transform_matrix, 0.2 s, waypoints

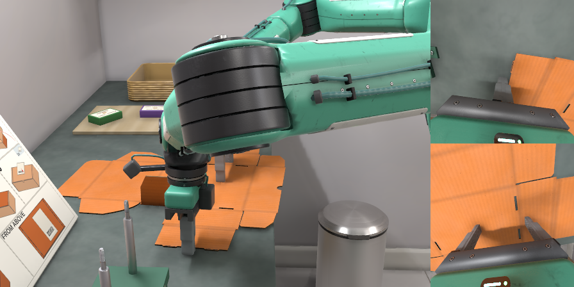R 552 -68 15, 0 0 -100, 13 -99 0, 100. L 511 271 13, -1 9 -100, 14 -99 -9, 0. Base. Camera 195 1019 518, 31 -88 -36, -95 -32 -3
right matrix: 0.991 0.131 0.001 0.552 0.131 -0.991 0.001 -0.068 0.001 -0.001 -1.000 0.015; gripper: 0.100
left matrix: 0.991 0.136 -0.010 0.511 0.136 -0.987 0.089 0.271 0.002 -0.089 -0.996 0.013; gripper: 0.000
base: 0.000 0.000 0.000

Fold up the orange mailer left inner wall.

right matrix: 0.991 0.136 -0.010 0.552 0.136 -0.991 0.017 -0.069 -0.008 -0.018 -1.000 0.006
left matrix: 0.991 0.135 -0.014 0.513 0.136 -0.987 0.082 0.260 -0.002 -0.083 -0.997 0.020
base: 0.000 0.000 0.001
